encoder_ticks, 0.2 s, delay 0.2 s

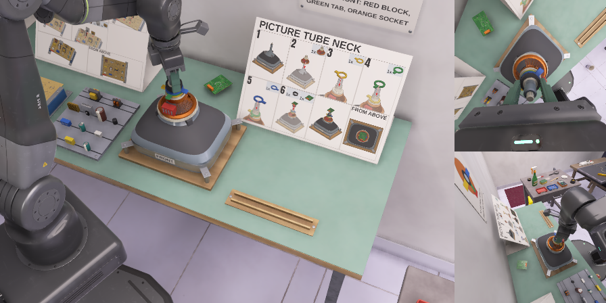R joints -15 26 92 0 62 40, 504 51 993, 0 0 -100, -42 -91 0, 40. Torso joints 441. Base. Camera -37 -731 1878, 42 46 -78, 71 -71 -4
1879,2348,3089,2049,2754,2500,40,441,0,0,2048

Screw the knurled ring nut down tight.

1878,2347,3089,2048,2754,3068,31,441,0,0,2048
